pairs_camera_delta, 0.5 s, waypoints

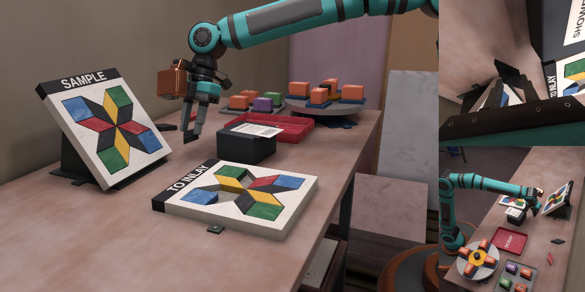R -73 -45 990, -20 98 7, 76 20 -62, 37. Camera 367, -3 -94 -34

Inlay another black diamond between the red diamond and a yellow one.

position x=+89 y=+54 z=-151 rotation rx=-0.7 ry=-9.3 rz=-3.8 grip=-9
